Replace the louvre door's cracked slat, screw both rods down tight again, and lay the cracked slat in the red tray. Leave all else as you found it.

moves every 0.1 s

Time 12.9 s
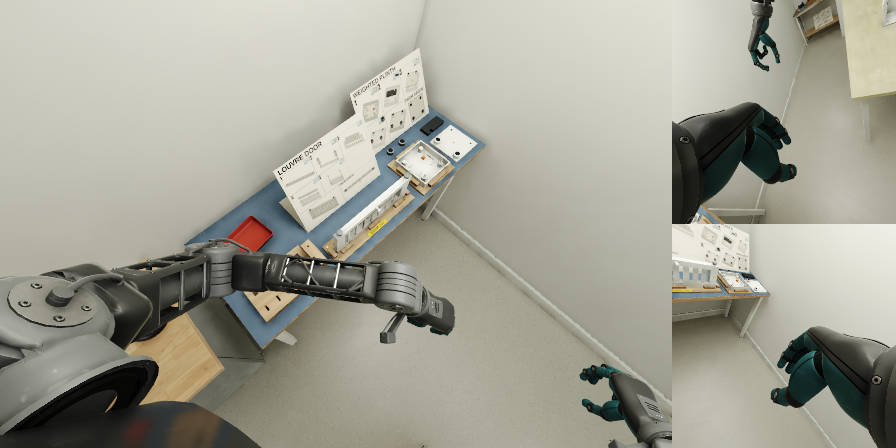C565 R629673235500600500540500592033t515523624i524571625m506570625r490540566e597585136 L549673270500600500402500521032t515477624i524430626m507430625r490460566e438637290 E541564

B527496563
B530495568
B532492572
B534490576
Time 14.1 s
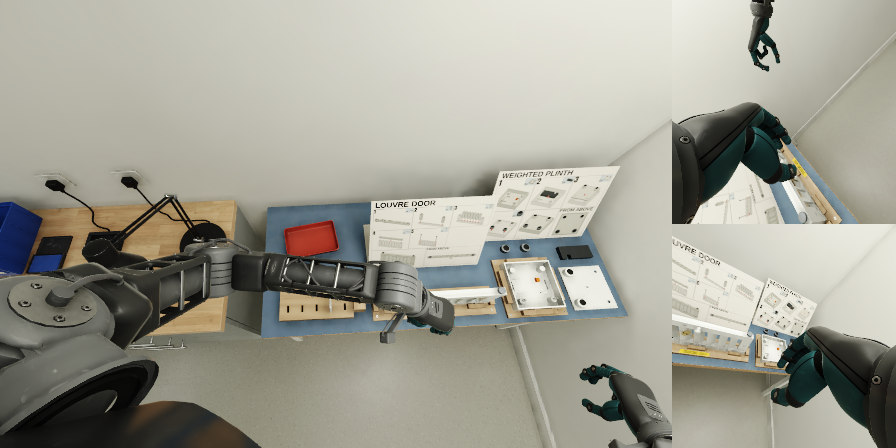C565 R629673235500600500540500592033t515523624i524571625m506571625r490540566e597585136 L549673270500600500402500521032t515477624i524430626m507430625r490460566e437637290 E541564

B524474577
B521474574
B518475569
B515476563
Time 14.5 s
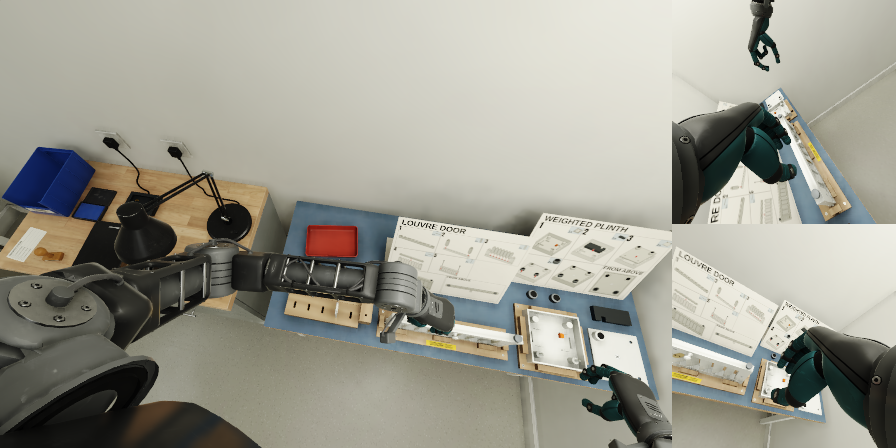C565 R629673235500600500540500592033t515523624i524571625m506571625r490540566e597585136 L549673270500600500402500521032t515477624i524430626m507430625r490460566e437637290 E541564

B512478558
B510481552
B508484546
B506486539
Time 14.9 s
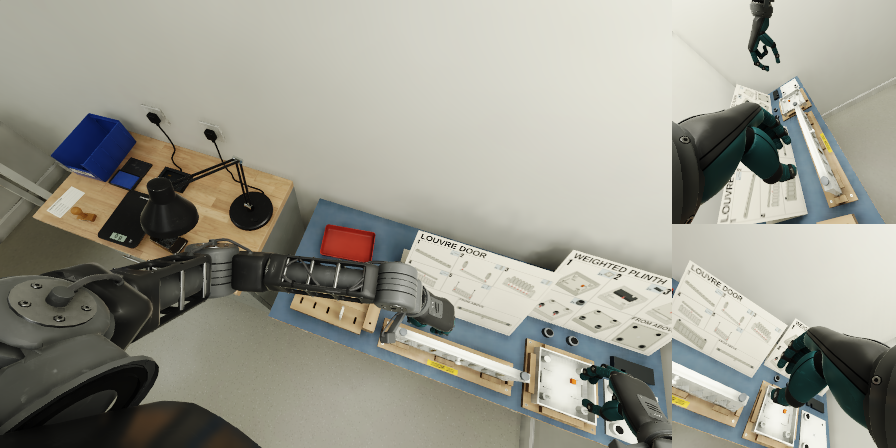C565 R629673235500600500540500592033t515523624i524571625m506571625r490540566e597585136 L549673270500600500402500521032t515477624i524430626m507430625r490460566e437637290 E541564

B504488532
B503491524
B502494516
B501497508
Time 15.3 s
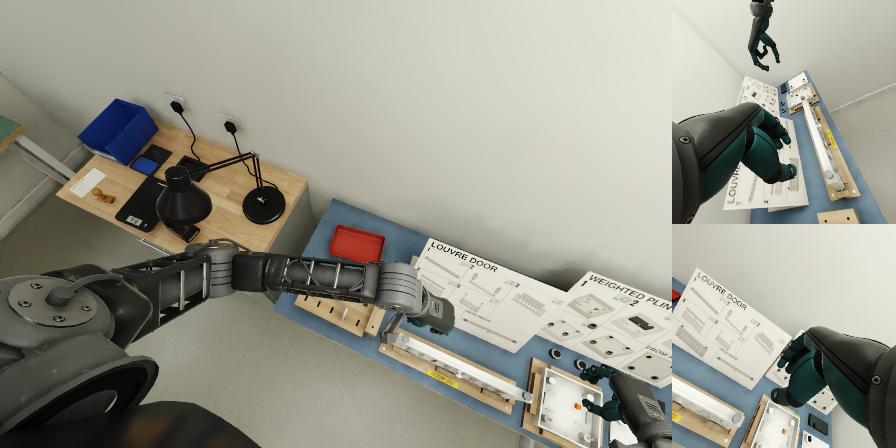C565 R629673235500600500540500592033t515523624i524571625m506571625r490540566e597585136 L549673270500600500402500521032t515477624i524430626m507430625r490460566e437637290 E541564

hold
hold
hold
hold
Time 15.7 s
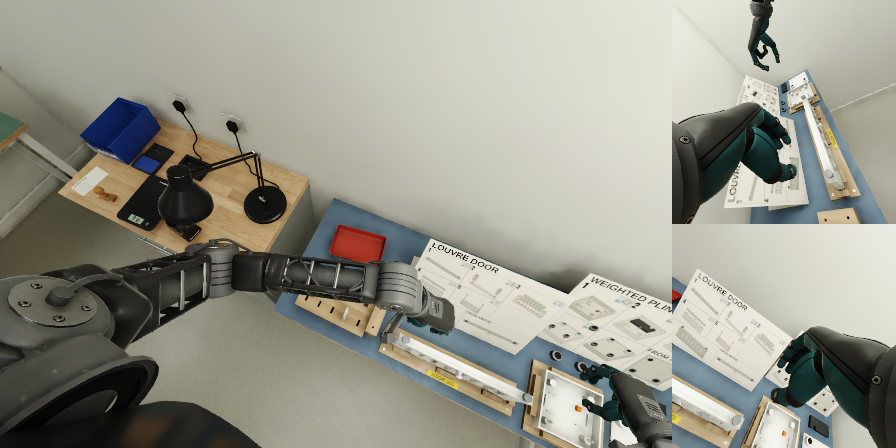C565 R629673235500600500540500592033t515523624i524571625m506571625r490540566e597585136 L549673270500600500402500521032t515477624i524430626m507430625r490460566e438637290 E541564

R500504500e500504500 L500504500e500504500
R500510500e500510500 L500510500e500510500
R500517500e500517500 L500517500e500517500
R500522500e500521501 L500522500e500521500
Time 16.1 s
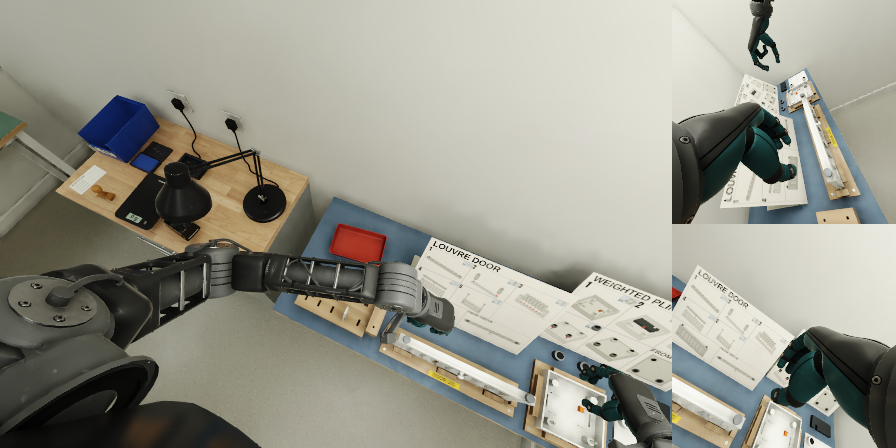C565 R629674235500600500540500592033t515523624i524571625m506571625r490540566e597585136 L549674270500600500402500521032t515477624i524430626m507430625r490460566e438637290 E541564

R500526500e500524501 L500527500e499523499
R500525500e500524501 L500526500e499522499
R500523500e500522500 L500522500e500521500
R500520500e500521500 L500520500e500521500
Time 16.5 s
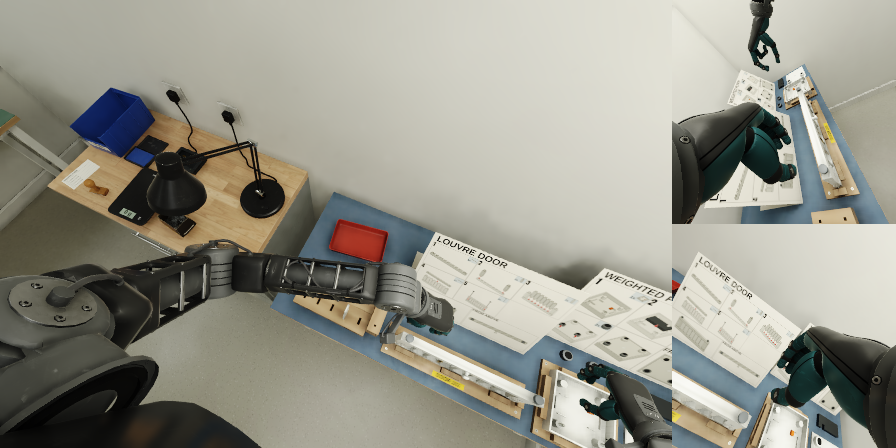C565 R629675235500600500540500592033t515523624i524571625m506571625r490540566e597585136 L549675270500600500402500521032t515477624i524430626m507430625r490460566e437637290 E541564

R500520500e500521500 L500520500e500521500
R500520500e500520500 L500521500e500521500
R500522500e500521501 L500522500e500521500
R500521500e500521500 L500521500e500521500
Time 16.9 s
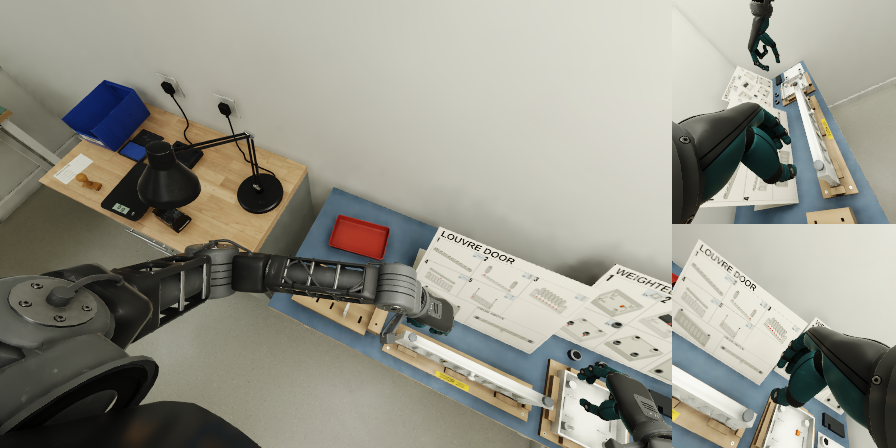C565 R629675235500600500540500592033t515523624i524571625m506571625r490540566e597585136 L549675270500600500402500521032t515477624i524430626m507430625r490460566e437637290 E541564

R500521500e500521500 L499520500e500521500
R501520500e500521500 L500520500e500521500
R500520500e500521500 L500521500e500521500
R500519500e500520499 L500519500e500521500
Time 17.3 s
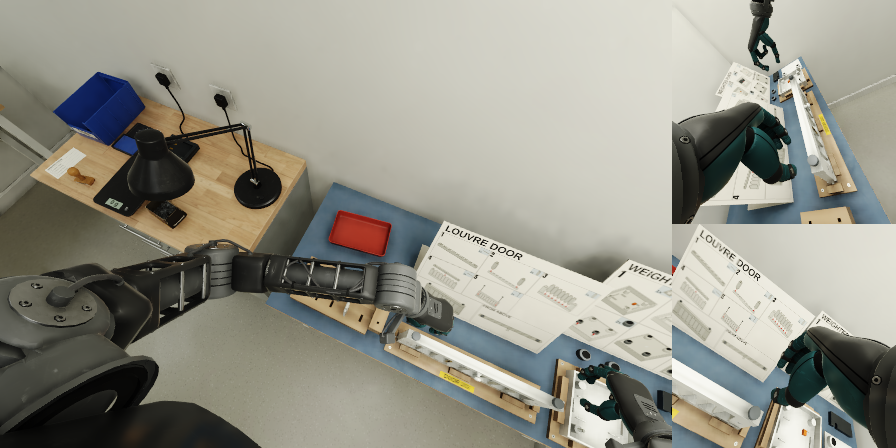C565 R629675235500600500540500592033t515523624i524571625m506571625r490540566e597587136 L549675270500600500402500521032t515477624i524430626m507430625r490460566e437638290 E541564

R500515500e500518498 L500514500e501520501
R500508500e500511498 L500508500e501513501
hold
hold
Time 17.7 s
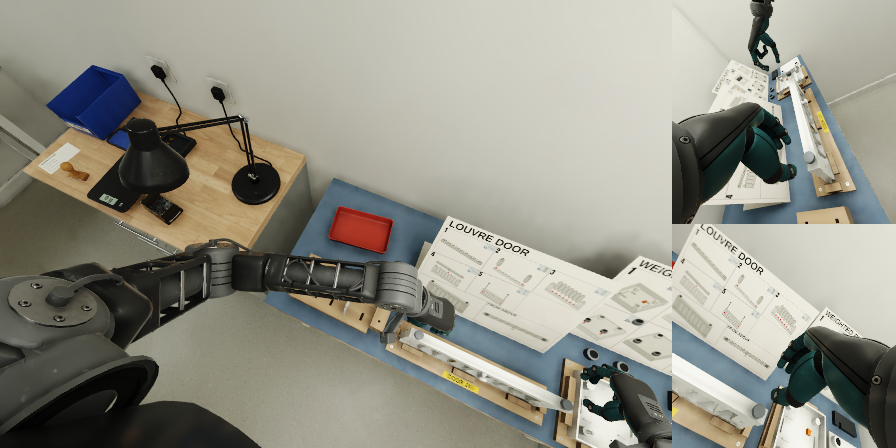C565 R629673235500600500540500591033t515523624i524571625m506571625r490540566e597584135 L549673270500600500402500521032t515477624i524430626m507430625r490460566e438637290 E541564

hold
hold
hold
E491501
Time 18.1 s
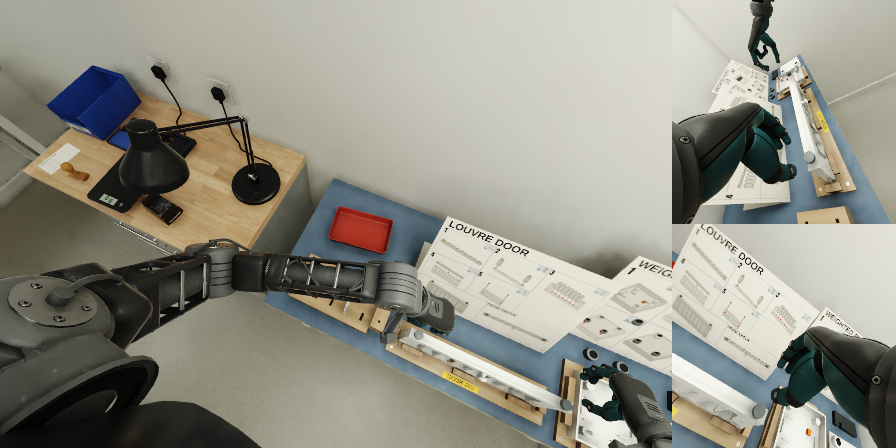C565 R629673235500600500540500592033t515523624i524571625m506571625r490540566e597585136 L549673270500600500402500521032t515477624i524430626m507430625r490460566e437637290 E541564

E468503
E437506
E415509
E413509
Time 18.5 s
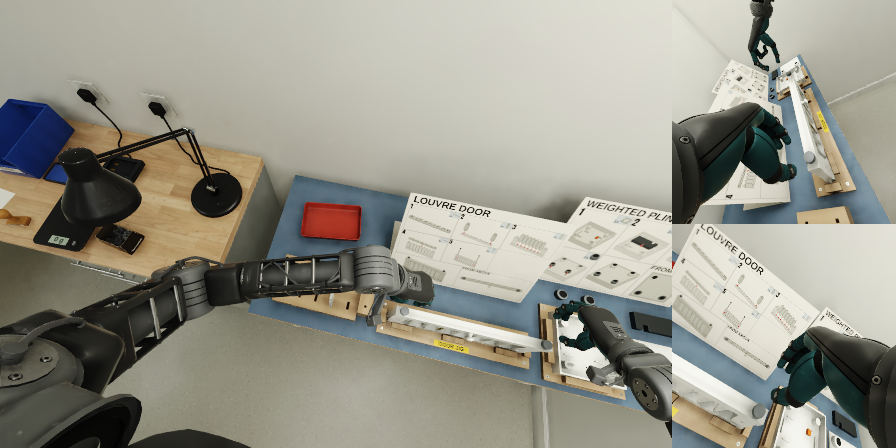C566 R624673269500600500515500599033t515523624i524571625m506571625r490540566e619584165 L538673282500600500400500495032t515477624i524430626m507430625r490460566e425636273 E526566

E434507
hold
hold
hold
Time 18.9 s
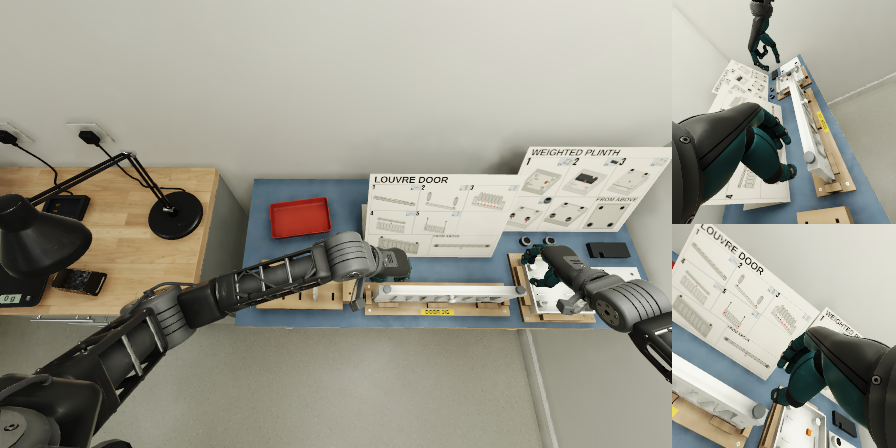C567 R616673291500600500498500600033t515523624i524571625m506571625r490540566e629584187 L529672288500600500403500477032t515477624i524430626m507430625r490460566e419636260 E516567

hold
hold
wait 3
Re498507497
Re497511495
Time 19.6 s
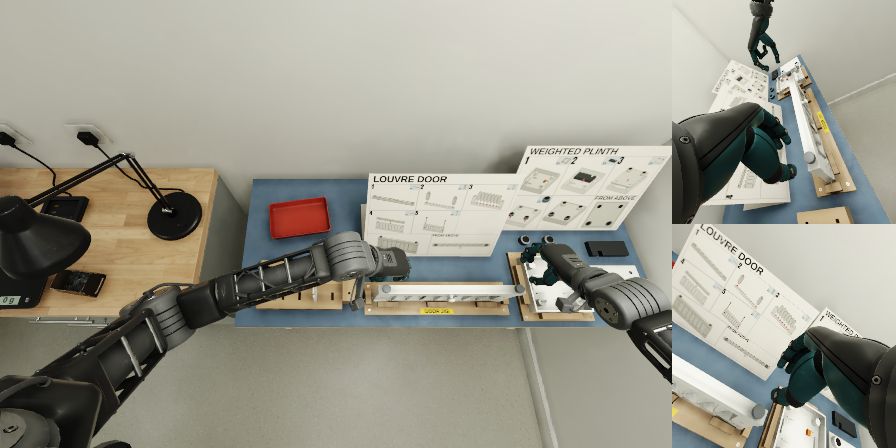C567 R616673291500600500498500600033t515523624i524571625m506571625r490540566e629585187 L529672289500600500403500477032t515477624i524430626m507430625r490460566e419636260 E516567

Re497511494
R501500500e497510494
Re496512494
Re495513494
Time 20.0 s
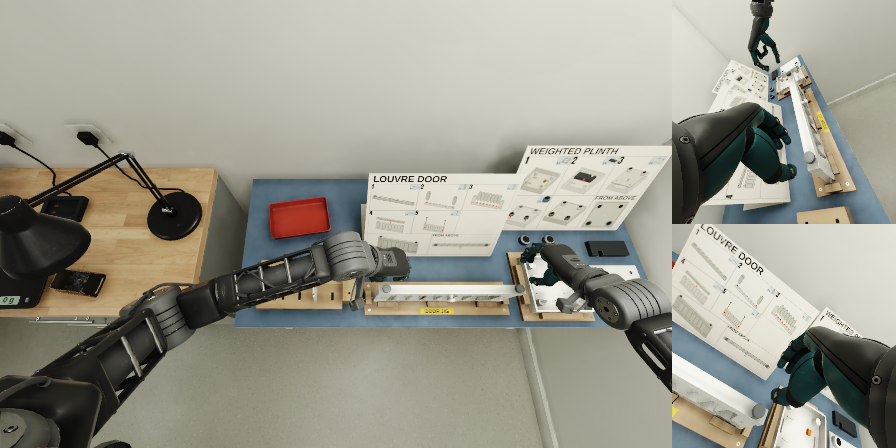C567 R616673291500600500497500600033t515523624i524571625m506571625r490540566e628590185 L529672289500600500403500477032t515477624i524430626m507430625r490460566e419636260 E516567

Re495514494
R501500499e494515494
Re493516493
Re492517494
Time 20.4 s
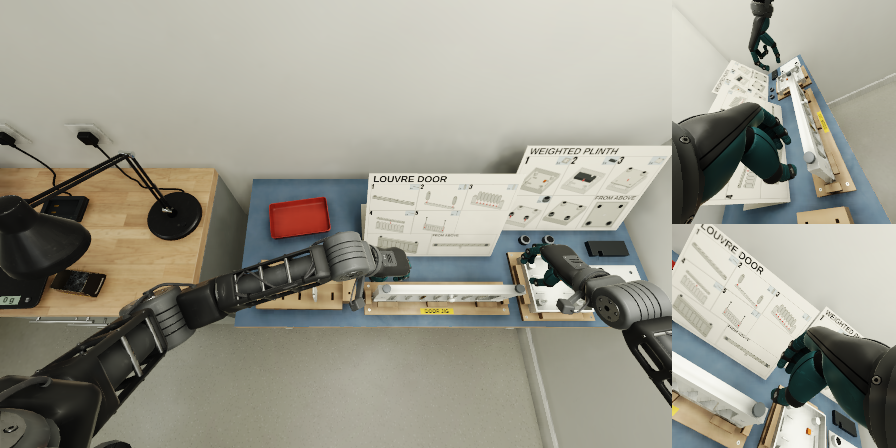C567 R616673291500600500497500600033t515523624i524571625m506571625r490540566e625596182 L529672289500600500403500477032t515477624i524430626m507430625r490460566e419636260 E516567

R500501500500501500500
hold
hold
hold
R500500500
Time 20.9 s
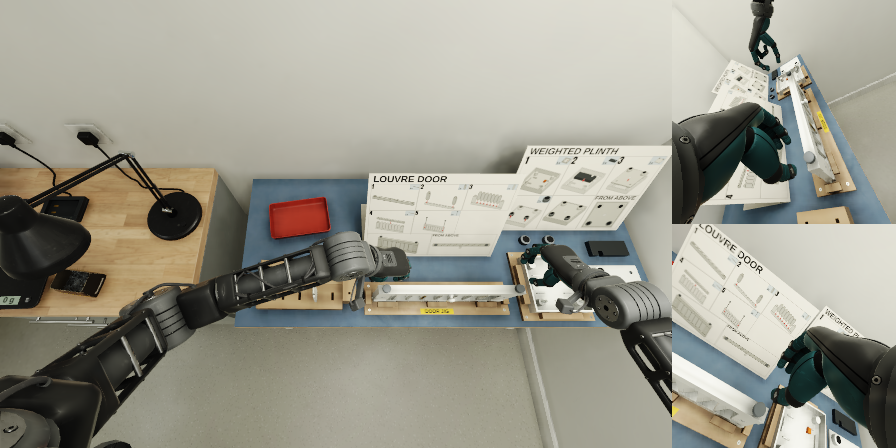C567 R616673291500600500498500600033t515523624i524571625m506571625r490540566e624599181 L529672289500600500403500477032t515477624i524430626m507430625r490460566e419636260 E516567

R500500500500501500500e498504499 L500500500500501500500
R500503497500513500500e489519492 L501502499500513500500
R500507493499530501500e476539486 L501504498500529500500
R502509490499541501500e470545487 L501505498500538500500
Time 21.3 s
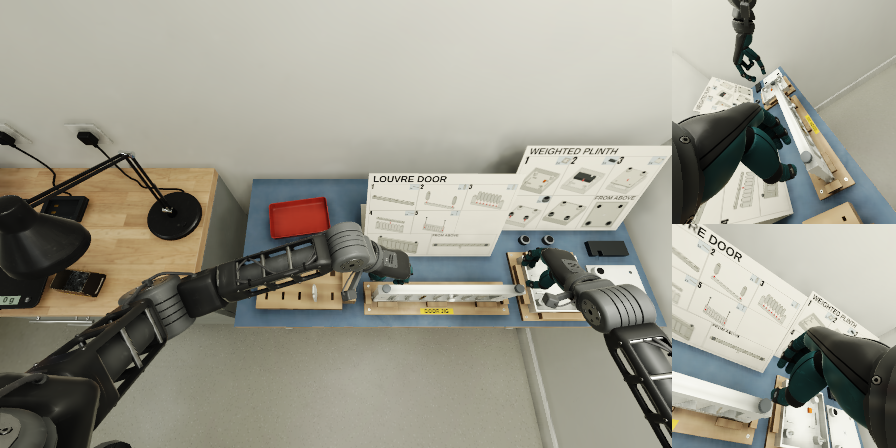C567 R616675290499600499526501597033t515523624i524571625m506571625r490540566e619607178 L529674288499600500400499505032t515477624i524430626m506430625r490460566e419633265 E516567

R504510488500550500500 L502506497500546500500
R505510487500556499500 L504507495499552499500
R502511488500559500500 L504507496499555499500
R502511489500559500500e457539529 L503507496499555500500
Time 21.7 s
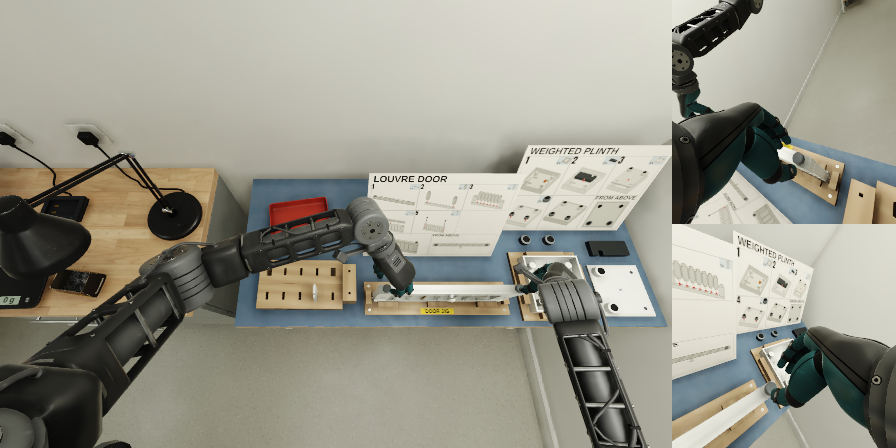C567 R617679284498600500588501547033t515523624i524571625m506571625r490540566e602627179 L530677286500600500432500573032t515477624i524430626m506430625r490460566e430625276 E516567

R501511493499558499500e459532540 L504507495499556500500
R499509497499554499500e463524546 L504507495500556500500
R497506501499534499500 L503507497500555500500
L501507498500555500500e554471503
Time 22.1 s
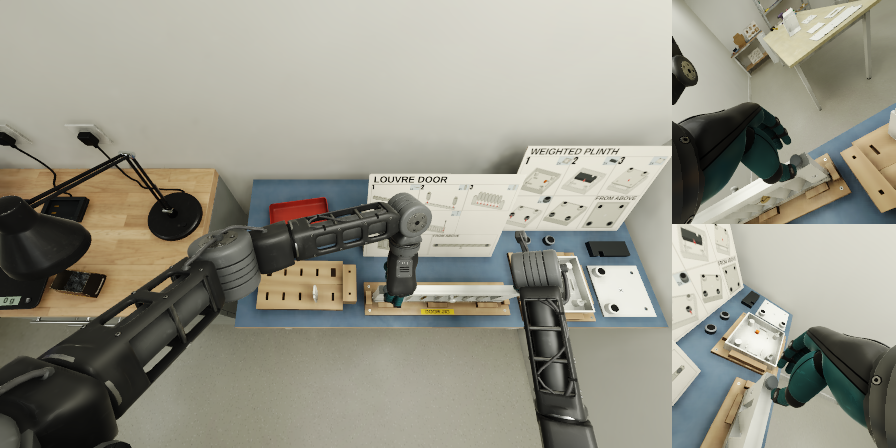C567 R617682283500600500599500487033t515523624i524571625m506571625r490540566e588637195 L531680284501600500507500600032t515477624i524430626m506430625r490460566e453617281 E516567

L501508498500554500500e550471499
R500500500500503500500 L500507501501551500500e544479493
R499505500500515500500 L500507501501544501500
R499509499500528500500 L500507500500537501500
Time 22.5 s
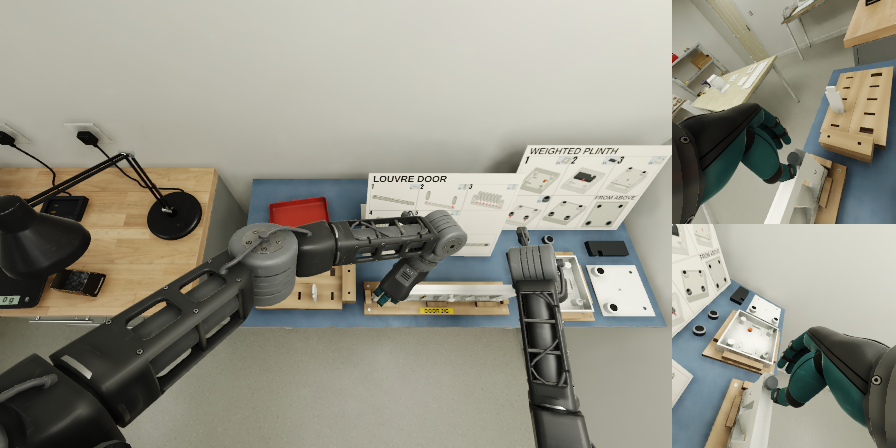C567 R618683283500600500596500472033t515523624i524571625m506571625r490540566e586638198 L532683284500600500571500571032t515477624i524430626m506430625r490460566e471607278 E516567

R498511501500529501500 L499508500500528500500
R499511501500523500500 L500508500500521500500
R500510500499513500500 L501508499501512500500
R500509499 L501508499
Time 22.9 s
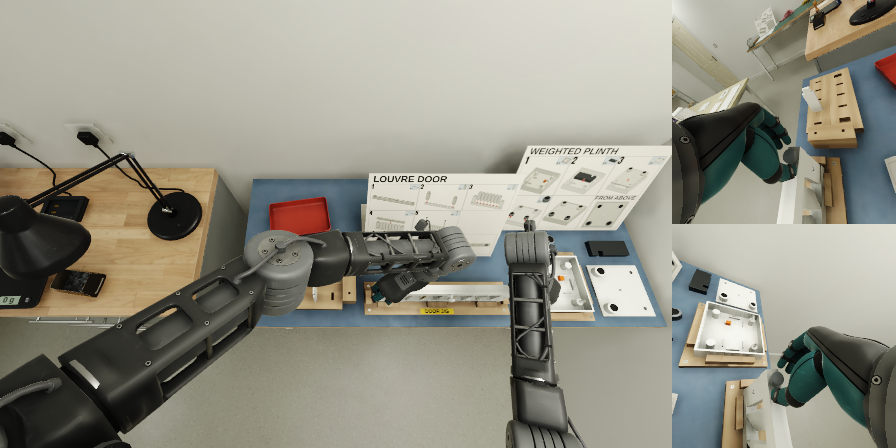C567 R618687283500600500584500446033t515523624i524571625m506571625r490540566e579639208 L532687284500600500587500550032t515477624i524430626m506430625r490460566e476607275 E516567

R500505500 L500506500
L500502500500500500500
L500500500
hold
Rt500505500i500494500m500495500 Lt500494500i500506500m500506500
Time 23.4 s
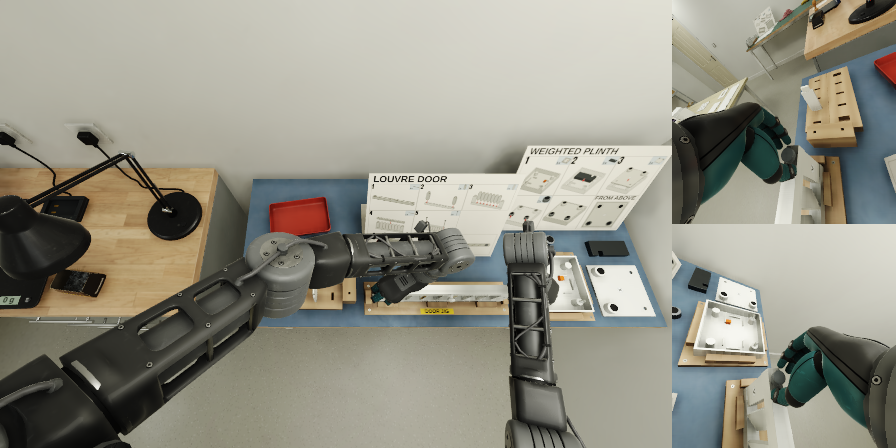C567 R618688283500600500584500446033t515523624i524571625m506570625r490540566e579639208 L532688284500600500587500550032t515477624i524430626m506430625r490460566e476607274 E516567

R501501501500499500500i500490500 L500502500500499500500m500510500
R502502502t500505500i500495500m500495500 L500503501i500507499m500505500
R502501501500498500500t500505500i500495500m500495500 L500502500500498500500t500496500i500505500m500505500
Rt500505500m500495500 L500501500500498500500t500496500
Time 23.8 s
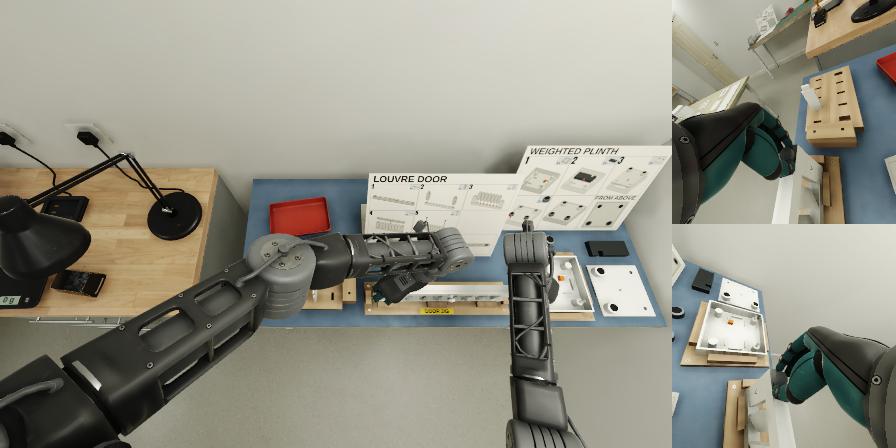C567 R618689284500600500585500448020t515528625i524562626m506564626r490540566e579638208 L532688284500600500586500552018t515471624i524438626m507438625r490460566e477607274 E516567

R500500499500497500500t500501500i500499500m500499500 L500500500500496500500
R501500500500494500500t501509497i499496498m500497498r500500499 L500500500500494500500t502487496i498507497m499506497r500500499
R501500499500491500500t502519493i498491496m500493496r500500497 L500501500500491500500r500500497
R500500499501488500500t502524491i498489496m500491495 L500501500500488500500t502488497i499507498m500507498
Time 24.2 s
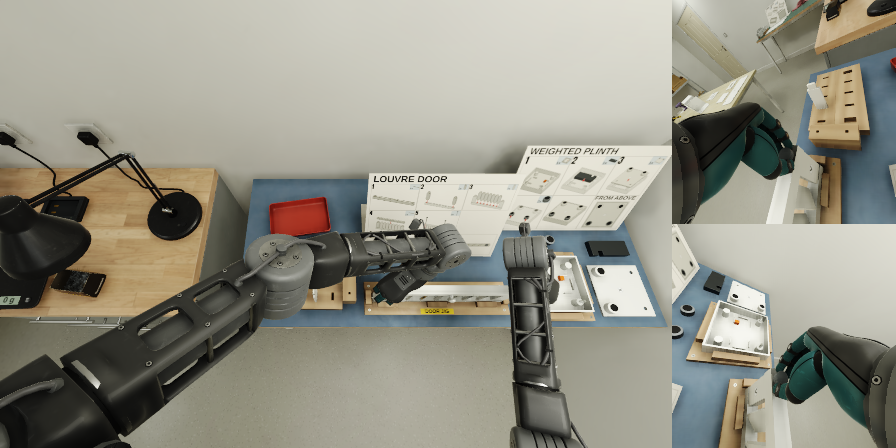C567 R618689284500600500590500457015t515531624i523561625m506560624r490540564e580639205 L532689284500600500580500561015t514469624i523440625m506439625r490460564e476608274 E516567

R500500499501486499500t503526490i498487496m500490496r500500497 L500500501500486500500t503487496i499507498m500507498r500500497
R501499500500485499500t503528488i498485494m499490495r500500497e511498484 L500500501500485500500t503485496i499508498m500508497r500500497
R501499500500484500500t503528488i498484494m499490495 L500500501500484500500t504484495
R501499500500482500500t502528488i497483494m499489495r500500497 L500500500500483500500t504487496i499507498m500507497r500500497
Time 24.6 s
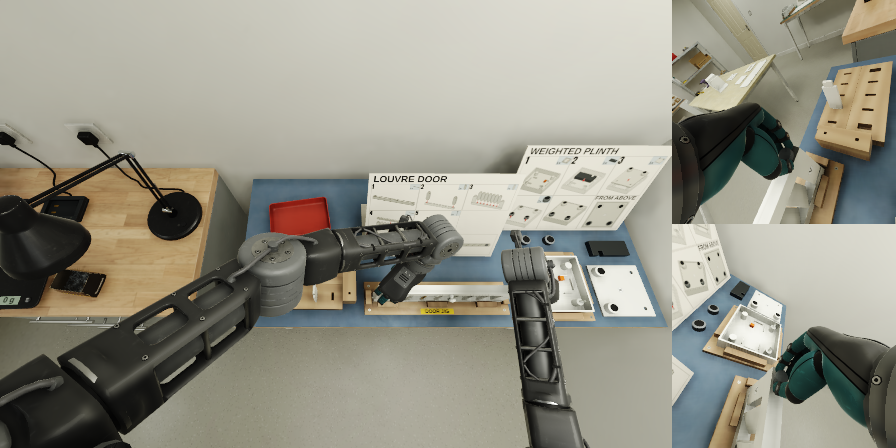C567 R618689284500600500598500479012t516532624i524561625m505558623r490540561e584638199 L532688285500600500563500577014t513469624i524440625m506439625r490460561e474609275 E516567

R502499499500481500500t501526490i497485495m500491497r500501497 L500500500500481500500t504489497i499505498m500506498r500499497
R502499500500481500500t501524491m500492497 L500500500500480500500e485503508
R501499500500480500500t500522492i499488496m501494498r500501498 L499500500500479500500t504490498i499505499m499505498r500499498
R501499500500478500500t500518494i499490497m501496498r500501498 L499500501500478500500t504489497m499506498r500499498e481501512
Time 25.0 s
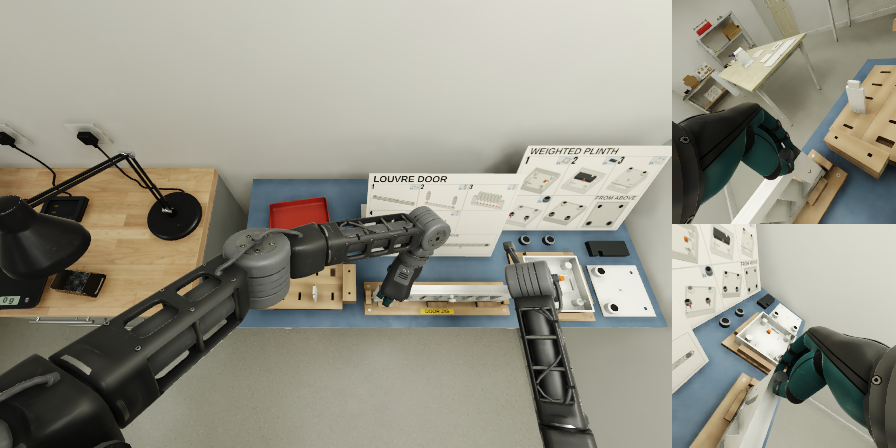C567 R618689284500600500600500508013t516532624i524561625m506558624r490542558e589636191 L531688284500600500537500593015t514470624i524440625m506439625r490459558e468611278 E516567

R501499499500476500500t499515495i499492497m501498499 L499500500500477500500t504487497
R501499500500475500500t499512497i498493498r500501499e521486478 L500500500500476499500t504488497i499505498r500499499
R501500500501474500500t499510497i498494498m500499499r500501499 L500501499500474499500t503490498m500505498r500499499
R501499500501474500500t499511497i498492498m500498499 L499500500500474500500t503492498i499504498m500504498
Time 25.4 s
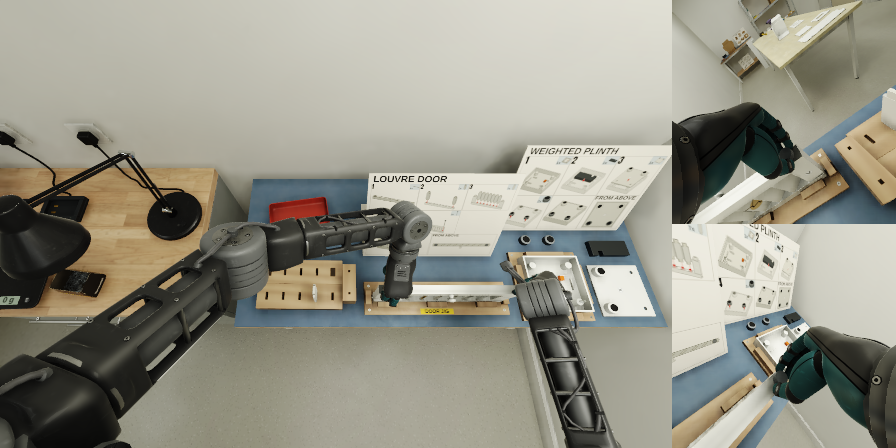C567 R618689284500600500590500544015t515531624i524561625m506559624r490543556e597631182 L532688285500600500501500600014t514469624i524440625m506440625r490457556e458613282 E516567

R501499500500473500500 L499500500499474500500t503493499i499503499r500500501
R501499500500473500500t500514496i499491497m500496499 L500500500500474500500t503494498e472507503
R502500500500473500500 L500500500500473500500t503493498
R501500500500474500500 L500500500500473500500i499504499
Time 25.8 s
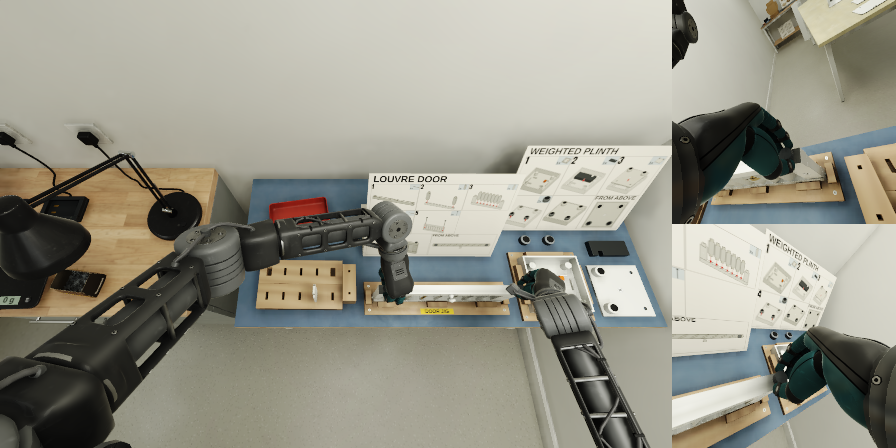C567 R618689283500600500565500576014t515531624i524561625m506559624r490543556e606623176 L531688284500600500462500593015t515469624i524440625m506439625r490457557e446617283 E516567

R501499500500474500500m500497499 L500500500500474499500t502490498i499505499
R501499500500473501500t499512496i498492497m500498499 L500500500500474499500t503488497i499507498m500506498
R501500500500473501500 L500500500500474500500t502487497r500500499
R501500501500473500500t500511497 L500500500500474500500t502490497i499506498m500505498
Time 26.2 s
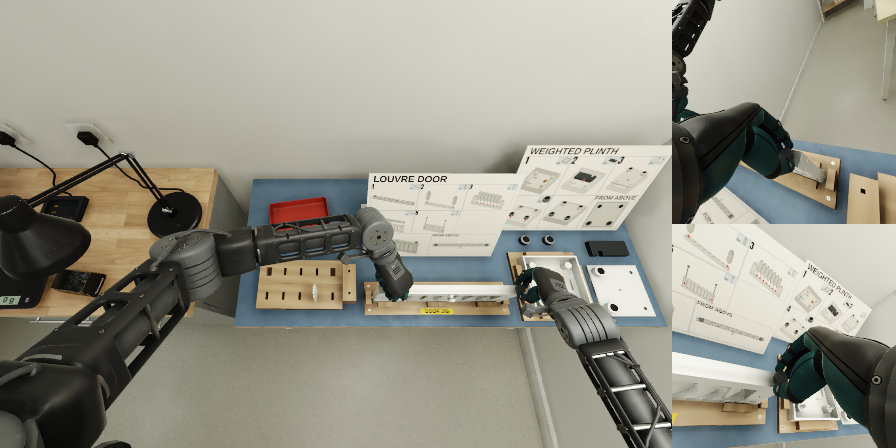C567 R618689283500600499531501595014t515531624i524561625m506560624r490543556e615613175 L532688284500600500430500571014t515469624i524440626m506439625r490457557e435620281 E516567

R500499501500473500500t500512496m500497498 L500500500500474500500t502493498i498505498m500504498
R500499500500473500500t501515495i498490497m500495498 L500500499500473500500t502495499i499503499m500503499r500500501
R501500500501474500500t501516495 L500500499500473499500t502495499r500501502
R501500500500474500500t501518494i498489496m499494497 L500500500500474499500t502493498
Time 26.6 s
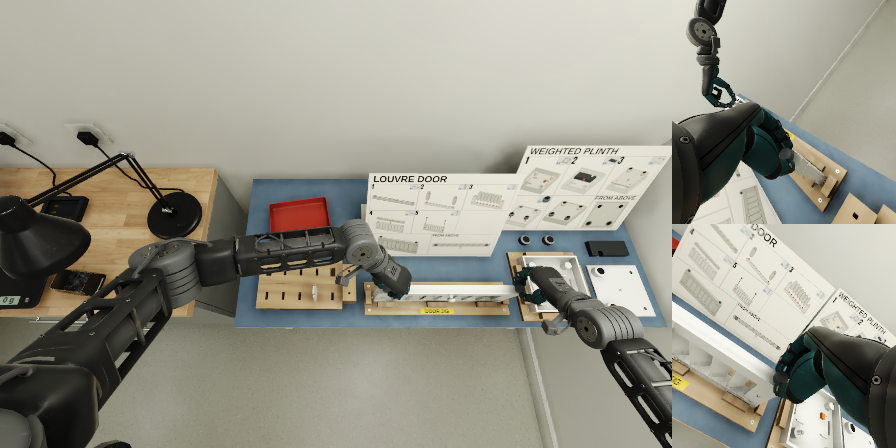C567 R618689283500600500497500600014t515532624i524561625m506560624r490543556e622602178 L532688284500600500410500543015t515470624i524440625m506439625r490458557e425623278 E516567

R501500500500474500500m499494498 L500500500500474500500
R502500501500474500500t501517495 L500500500500474500500
R501500500499474500500 L500500499500474500500i499504499
R501500500499473500500 L500500500500473500500t502491498i499506498m500505498r500499500
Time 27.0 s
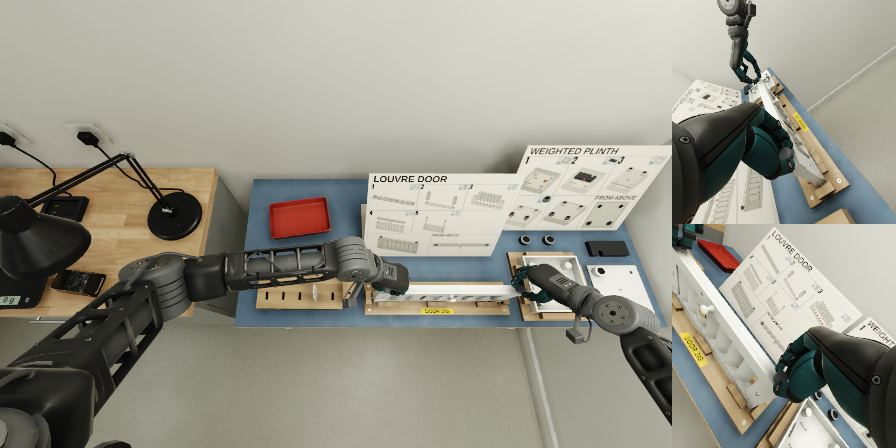C567 R618689283500600500455501589013t515532624i524562625m505559624r490543556e623601183 L532688284500600500400500500015t515469624i524439626m506439626r490458558e420627273 E516567

R500500500500473500500 L500500500500473500500t502490498m500506498r500499499
R500500500500473500500t500514495m500496498 L500500500500474501500t502489497i498507498m500506497r500499498
R500500501499473500500t500513496i498490497 L500500500500474501500i498506498
R500500501499473500500t500512496 L500500500501473500500t502491498m500505498
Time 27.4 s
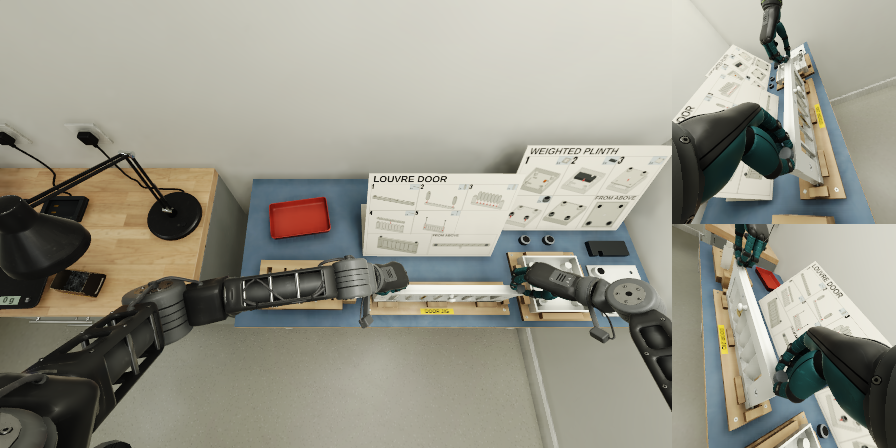C567 R618689283500600500427500568013t515532624i524562625m505559624r490543556e620606190 L532688285500600499406500466014t515469624i524440626m506439625r490457556e419634263 E516567

R500500500500474500500 L500500500501473500500t502492498i499505498
R500500500500474500500 L500501499500474500500
R500500500499473500500 L500501500500474501500
R499500500499473499500 L500500500501474501500
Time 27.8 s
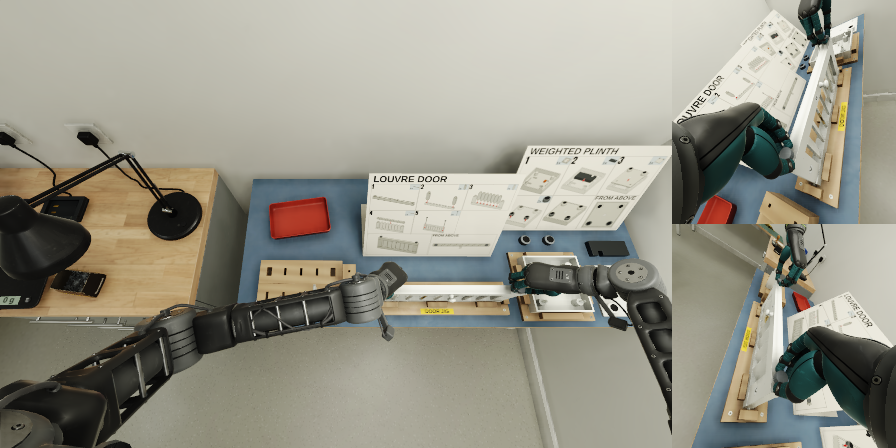C567 R618689284500600500404500530014t515532624i524561625m505559624r490543556e617609200 L532688285500600500430500429015t515469624i524440625m507439625r490457556e423640251 E516567

R499500500500474499500 L500500500501473501500e516507482
R499500500500474500500 L500501499500473500500t501490497
R500500501499474500500t500514496 L500501500500474500500
R499500500499473499500 L500500499500474500500
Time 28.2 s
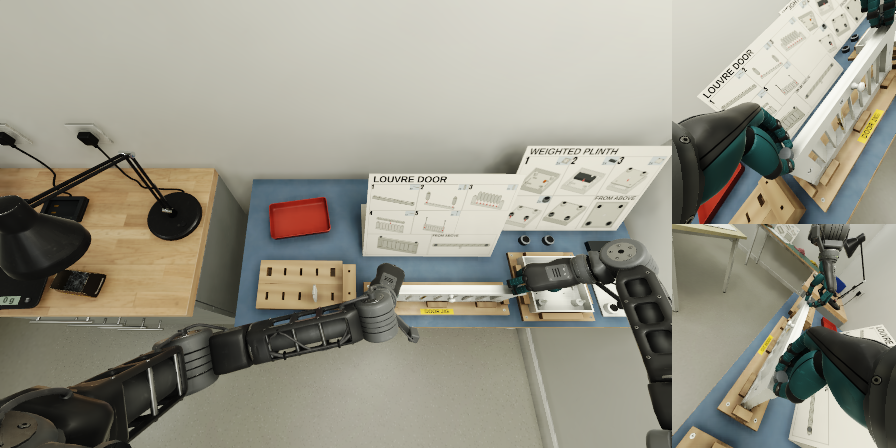C567 R618689284500600500400500491014t515532624i524561625m505559624r490543556e614610212 L532688285501600500463500407014t514469624i524440625m507439625r490457556e431643243 E516567

R499500500500473499500 L500500500500474501500t502489497i499506498m499506497
R500500500500474500500 L500501500500474501500e525501486
R500500500499474500500 L500501500501474501500t503488497e524499493
R499500500500474499500 L500500500501474500500t503487496i498507498m500506498e522497502
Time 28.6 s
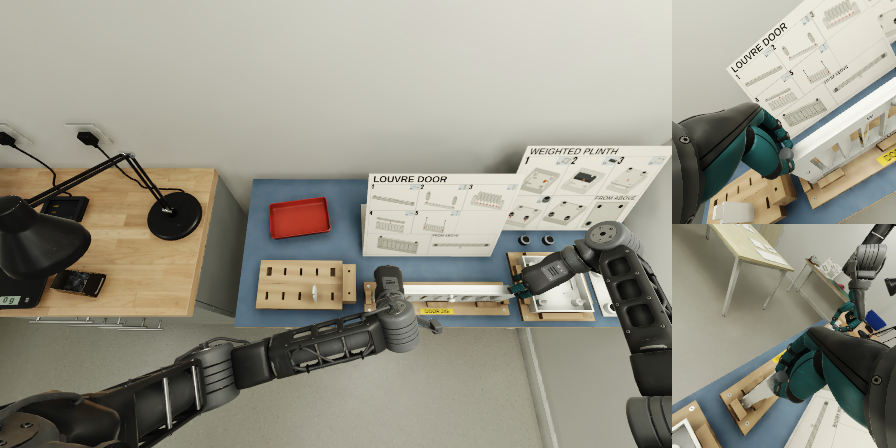C567 R618689284500600500412500453014t514532624i524561625m505559624r490543556e610609222 L532688285500600500501500400014t515469624i524440625m506440625r490457556e441644237 E516567

R499500500500474499500 L500500500500474500500e521495510
R500500500500474499500 L500501500500474500500t502490498i499505499m500505499e522493513
R500500500500474499500t501513496m501497499 L499501500500474501500e522492513
R500500499500475500500 L499500499500476501500t502491498e520491511
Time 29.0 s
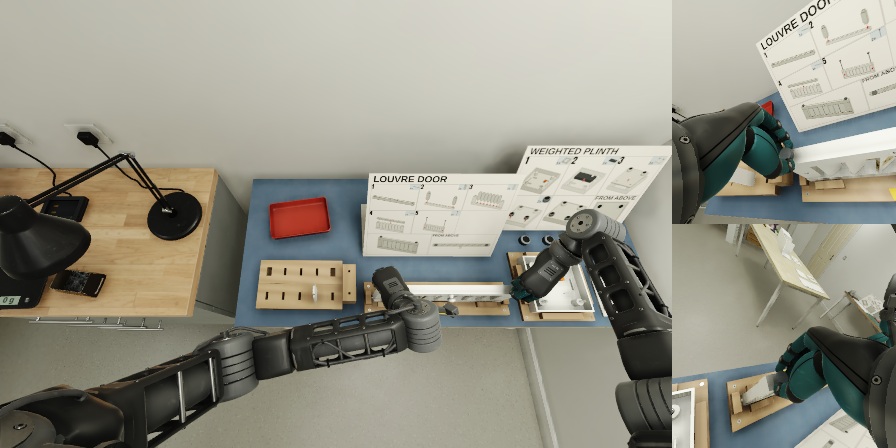C567 R618689283500600500436500423014t514532624i524561625m506560624r490543556e608607228 L531688285500600500539500408014t515469625i524440625m506440625r490457556e450641242 E516567

R501500499499484500500 L499501499500485500500
L499501500500494500500t501494499i499504499m500503499
Lt501495499i499503499m500502499r500500501
Rt502512497 Lt500495499r500501502
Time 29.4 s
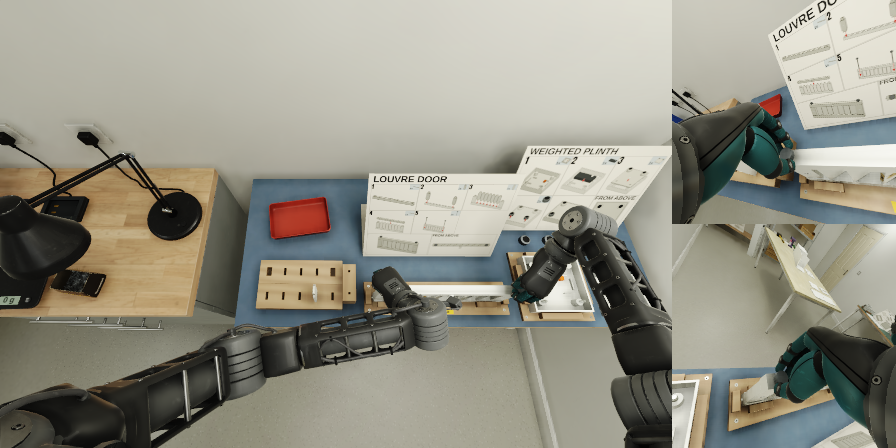C567 R618689283500600500444500417014t514532624i524561625m506560624r490543556e607607229 L531688285500600501548501412015t515470625i524440625m506440625r490457557e454640243 E516567

Rt501509498i499493498m500497499 Lt500496499i499502499m500501499
Rt500503499i500498499m500499499 L500501500499501500500t500499500i500501500m500501500r500500499e498499506
R500499499500505500500t500499500i500501500m500501500 L500499500499505500500t500501500i500499500m500499500e493499513
R500490500501525500500t500497500i500503500m500503500 L500490501500524500500t500503500i500497500m500497500
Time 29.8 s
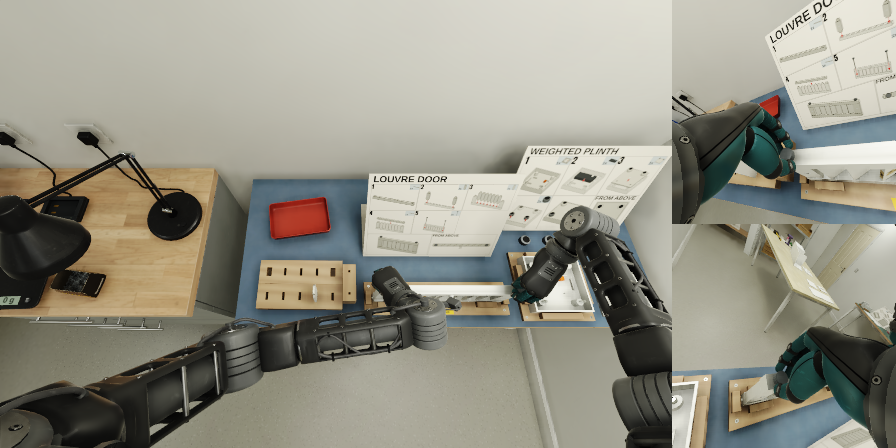C567 R618688283500600500438500421017t514530624i524562625m506561624r490543556e607607229 L531688285500600500541500409018t515472625i524439626m506439626r490458556e453639245 E516567

R500481500500546500500t500495500i499505500m500505500 L500483500500545500500t500505500i500495500m500495500
R501485500500556500500t501492500i500508500m500508501r500498504e521499462 L500486500500555500500t500508499i500490500m500490500r500501504e448495532
R500495500500558501500t501494500m500507501r500499505e520500455 L500494500500557500500t500505500i500492500m500492500r500502506e448489535
R500499500501558501500t501497500r500499506 L500499500499558499500t500502500m500495500r500502507e451482537
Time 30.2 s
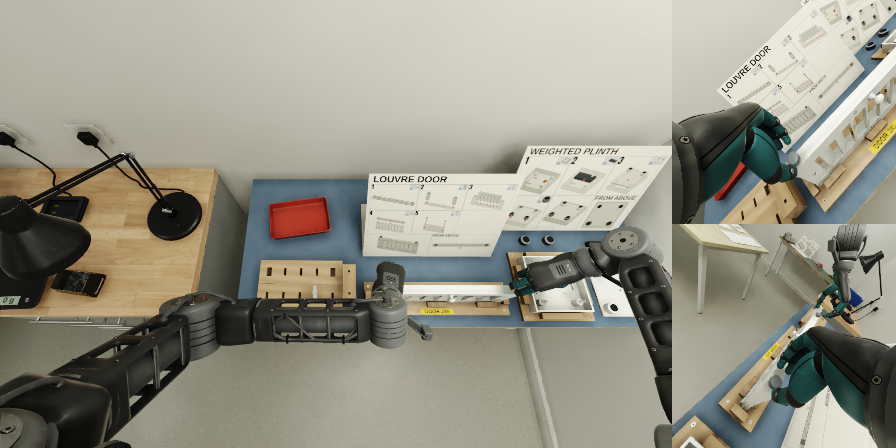C567 R618684283501600499401501490032t514523624i524570625m506569625r490542560e615607214 L531683285499600501463500407034t515478625i524430626m506430625r490459561e433638258 E516567

R500499500501559501500i500501500r500499506 L500500499499558499500t500499500i500499500m500499500r500501505
R501499500501559501500r500499505 L500499500499558499500r500500504
R501499500501557501500 L501499500499556499500e479464543
R500498501502550501500 L501498502499548499500
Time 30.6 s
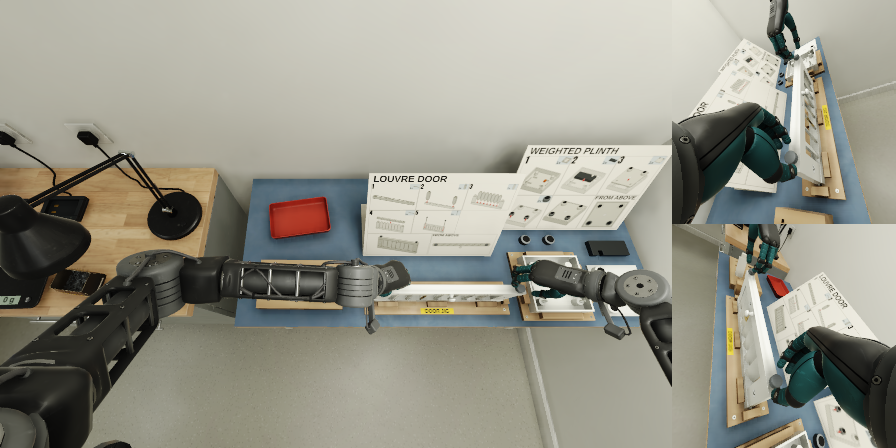C567 R618684283501600498426502567033t515523624i524571625m506570625r490541565e621604191 L531683284499600501406500465033t515477624i524429626m506429625r490460566e419626275 E516567

R500498501502542501500 L501498503499541499500
R500499500502537501500 L501499501499537499500
R499500500501534501500 L501499501499533499500
R498500500501530501500 L502499501499530500500
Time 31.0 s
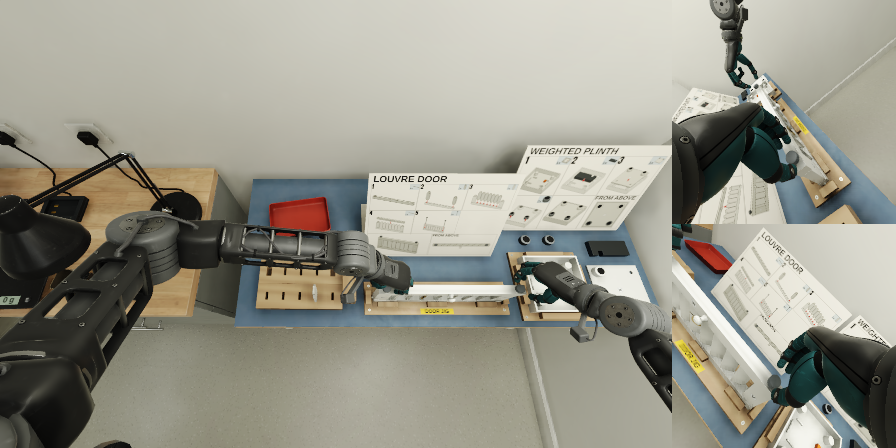C567 R618684283500600499465501594033t515523624i524571625m506570625r490541565e624597181 L531683285500600501401500512033t515477624i524429626m506429625r490460566e420613287 E516567

R499499500501529501500e498502488 L502499501499529500500
R499500500501529501500e489519484 L501500500499529500500
R498501500500532500500e480533482 L500501500499533500500
R500500500500537500500 L500500500500537500500
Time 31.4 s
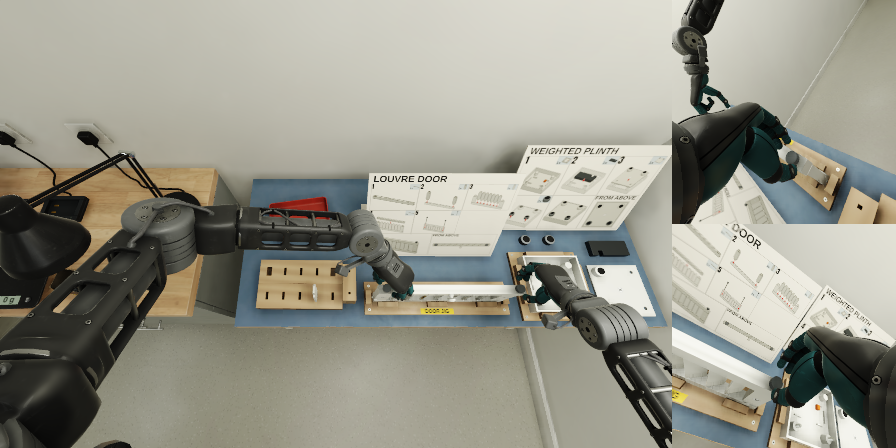C567 R617684283499600499515501599033t515523624i524571625m506570625r490541565e620604175 L531683285500600500420500560033t515477624i524429626m506429625r490460566e428609290 E516567

R503499500500541500500 L501499500500540500500
R502500500500547500500 L501500499500546500500
R501500500500554500500 L501500500500553500500
R500500500499558500500 L500500500500557500500
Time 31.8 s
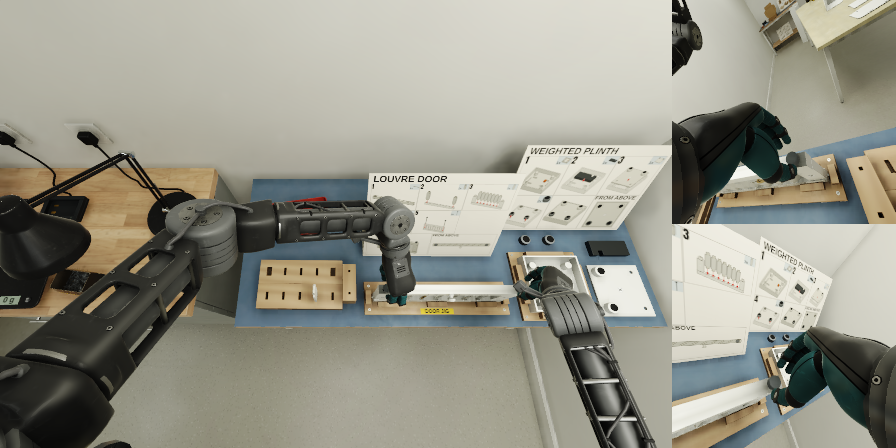C567 R618683284499600501577500563033t515523624i524571625m506570625r490541565e605623175 L532683285501600500479500598033t515477624i524429626m506429625r490460566e445608289 E516567

R500500501499558500500 L500500500500558500500
R499500501499557500500e459531548 L501499500501557500500
R498500501499555500500 L501500501501555501500
R498501501498548500500 L500502501501548501500e536496480
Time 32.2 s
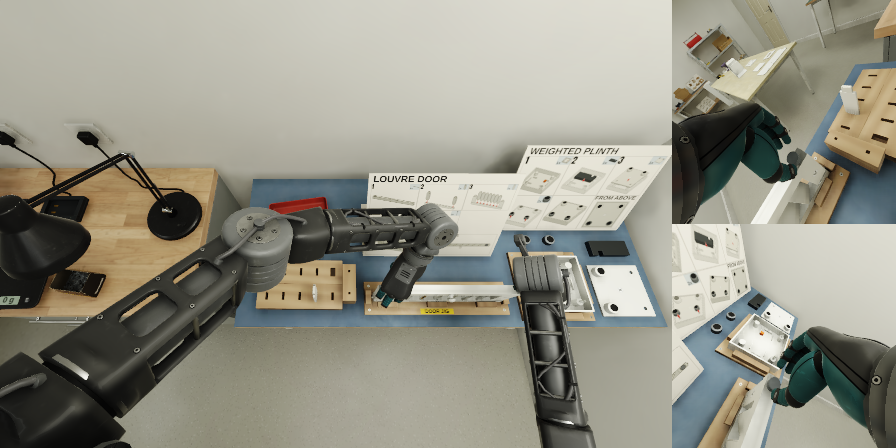C567 R618683284499600501599501486033t515523624i524571625m506570625r490541565e587637193 L532683284501600499558501582033t515477624i524429626m506429625r490460566e468603283 E516567

R497504501498539500500 L500504500501539501500
R497507501499530500500 L499507500501530501500e515503486
R498508501499522500500 L500508500501523500500e510505489
R499509501499513500500 L500510500501513500500
